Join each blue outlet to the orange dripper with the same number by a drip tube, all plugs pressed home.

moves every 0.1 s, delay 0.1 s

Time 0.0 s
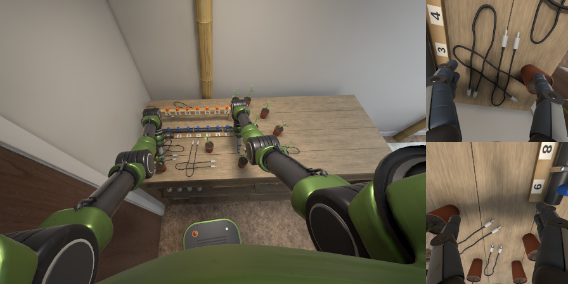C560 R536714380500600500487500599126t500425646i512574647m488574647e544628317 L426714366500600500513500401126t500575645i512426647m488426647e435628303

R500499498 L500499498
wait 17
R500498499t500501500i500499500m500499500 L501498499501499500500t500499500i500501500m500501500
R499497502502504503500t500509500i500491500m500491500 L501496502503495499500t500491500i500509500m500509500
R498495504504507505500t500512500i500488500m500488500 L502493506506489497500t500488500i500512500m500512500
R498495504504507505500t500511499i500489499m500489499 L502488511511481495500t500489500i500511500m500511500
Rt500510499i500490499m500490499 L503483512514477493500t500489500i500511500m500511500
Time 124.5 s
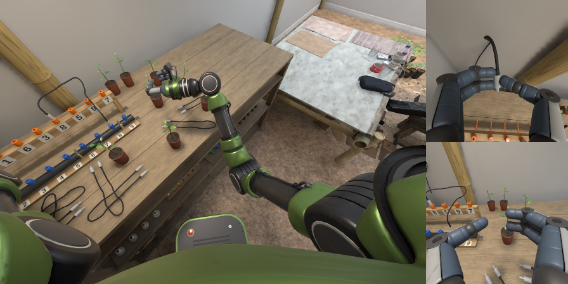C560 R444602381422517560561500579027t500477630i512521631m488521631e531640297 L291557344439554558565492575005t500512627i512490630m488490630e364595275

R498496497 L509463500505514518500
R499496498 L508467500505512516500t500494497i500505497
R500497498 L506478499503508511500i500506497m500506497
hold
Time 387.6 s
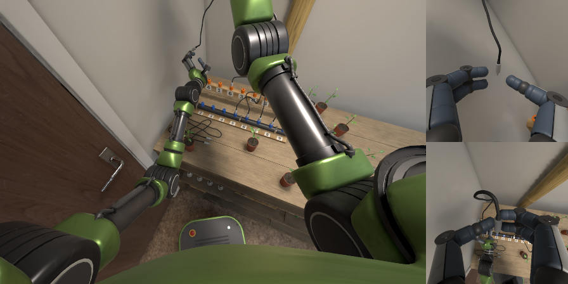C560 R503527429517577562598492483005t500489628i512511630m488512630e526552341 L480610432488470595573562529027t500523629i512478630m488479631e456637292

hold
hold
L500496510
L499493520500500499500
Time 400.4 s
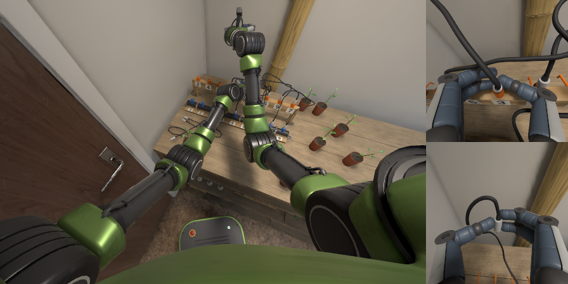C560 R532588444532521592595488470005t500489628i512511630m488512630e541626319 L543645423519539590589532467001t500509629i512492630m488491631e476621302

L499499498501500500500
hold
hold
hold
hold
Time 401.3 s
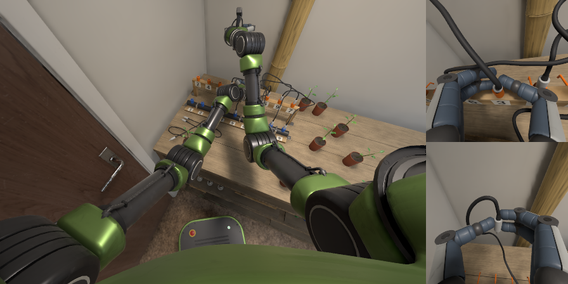C560 R532588444532521592595488470005t500489628i512511630m488512630e541626319 L543645423519539590589532467005t500511629i512490630m488489631e476621301

Lt500507500i500494500m500494500
hold
Lt500503500
L499498499i500499500
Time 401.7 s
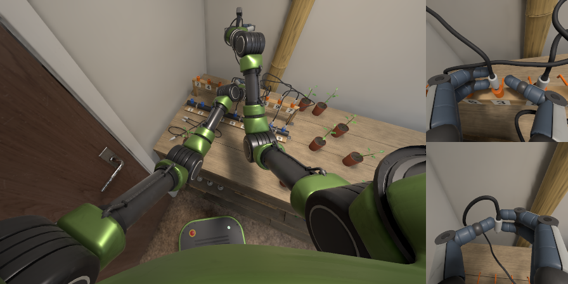C560 R532588444532521592595488470005t500489628i512511630m488512630e541626319 L543645423519539590589532467022t500521630i512482631m488481631e476621301

Li500499500
Lt500499500
hold
Li500499500
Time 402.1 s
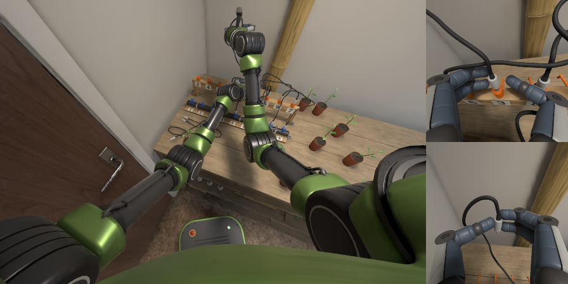C560 R532588444532521592595488470005t500489628i512511630m488512630e541626319 L543645423519539590589532467024t500522630i512481631m488481631e476621301

Lt500499500
hold
L498497498501499496500t500499500
L497495498502497491500
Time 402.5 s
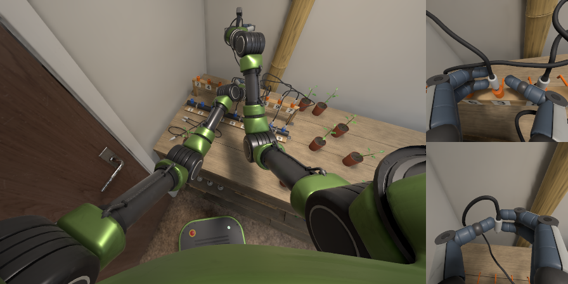C560 R532588444532521592595488470005t500489628i512511630m488512630e541626319 L543645423519539590589532467023t500521629i512481631m488481631e476621301

L496493497503496487500t500499500
L496492497503496486500
L496491497504496486500
L496491497504496486500
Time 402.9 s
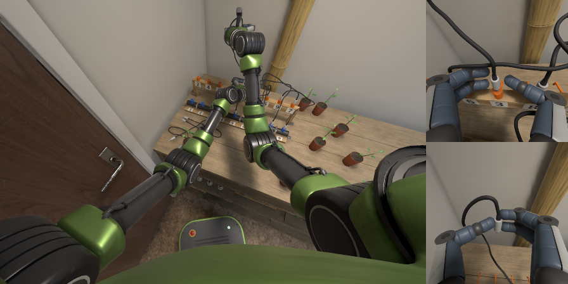C560 R532588444532521592595488470005t500489628i512511630m488512630e541626319 L542643423520534592594521471022t500520629i512481631m488481631e474624299

L496492497504495485500
L497491498504495485500
L498494497503497489500i500501500
hold
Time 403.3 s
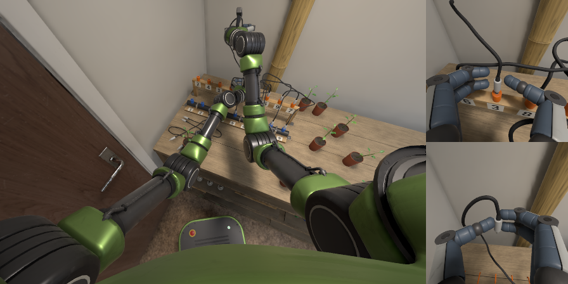C560 R532588444532521592595488470005t500489628i512511630m488512630e541626319 L541641423521526594597505477022t500520629i512480631m488481631e473628297

L499497498
hold
hold
hold
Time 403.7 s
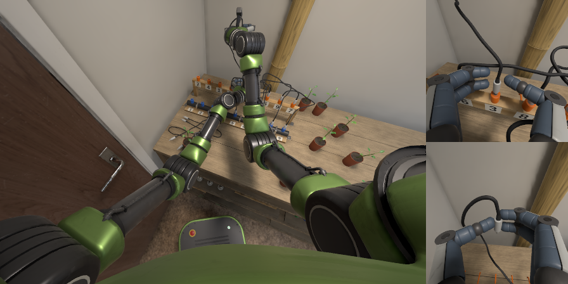C560 R532588444532521592595488470005t500489628i512511630m488512630e541626319 L541640422521524595598500478022t500520629i512481631m488481631e473628296

Lt500495500i500505500m500505500
hold
Lt500495500i500505500m500506500
Lt500495500i500505500m500506500
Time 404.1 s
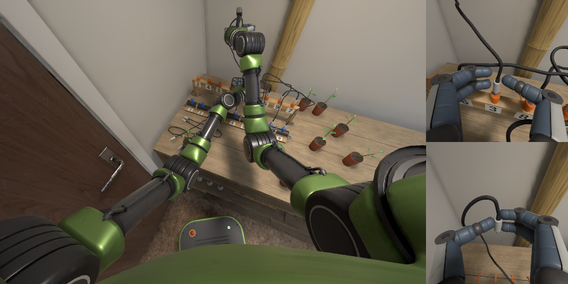C560 R532588444532521592595488470005t500489628i512511630m488512630e541626319 L541640422521524595598500478014t500516629i512485631m488485631e473628296

Lt500495500i500505500m500506500
Lt500495500i500505500m500506500
Lt500501500i500505500m500501499
Lt500501500i500505500
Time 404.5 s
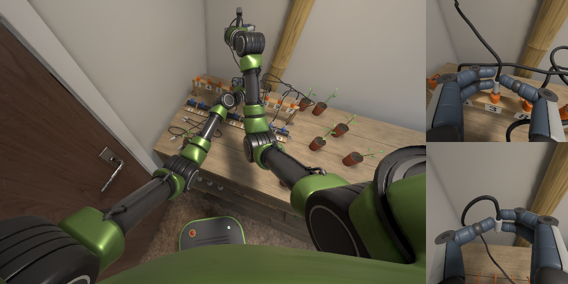C560 R532588444532521592595488470005t500489628i512511630m488512630e541626319 L541640423521524595598500478005t500511630i512490631m488489632e473628296

Lt500501499i500505499
Li500506499
Li500506500
hold
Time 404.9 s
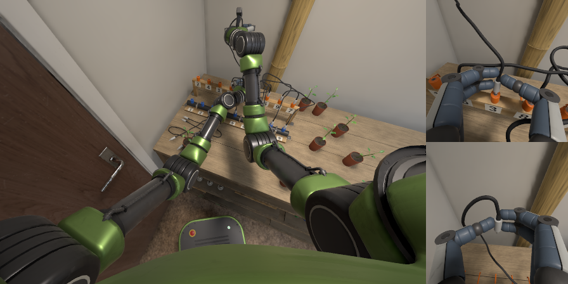C560 R532588444532521592595488470005t500489628i512511630m488512630e541626319 L541640422521524595598500478004t500514630i512495631m488489631e473628296

Lt500493496i500504497m500504498
Lt500489493i500506494m500508496
Lt500491496i500504496m500505498
Lt500494497
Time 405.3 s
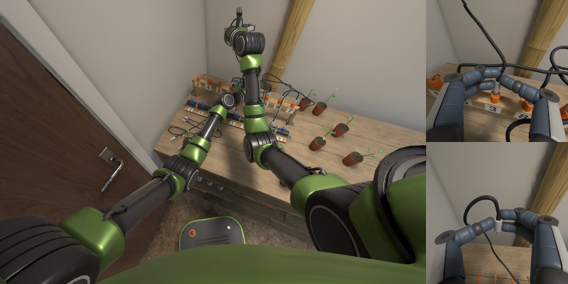C560 R532588444532521592595488470005t500489628i512511630m488512630e541626319 L541640422521524595598500478001t500511628i512497630m488490630e473628296

Lt500494497
Lt500496498i500503498m500503498
Lt500497499i500502499m500502499
hold
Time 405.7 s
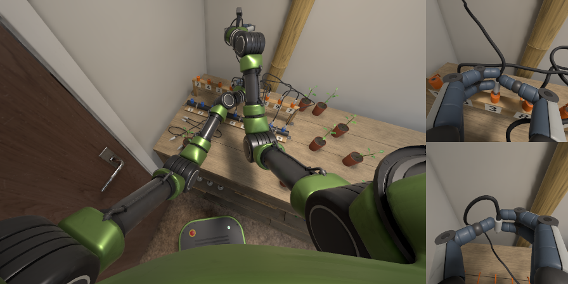C560 R532588444532521592595488470005t500489628i512511630m488512630e541626319 L541640422521524595598500478001t500511629i512496631m488490630e473628296

hold
hold
hold
L499505499
L499512499499500500500
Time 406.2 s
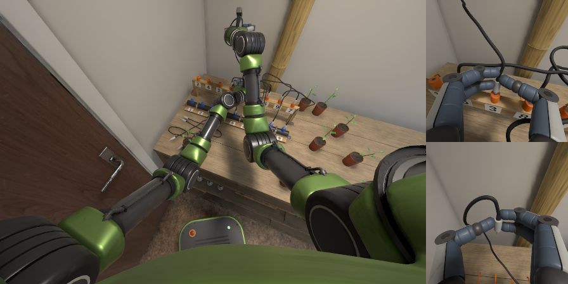C560 R532588444532521592595488470005t500489628i512511630m488512630e541626319 L541640423521524595598500478002t500512629i512496631m488490630e473628296

L500519499
L501525498497500501500
L501527499m500503499
L501530500t500496498i500503498
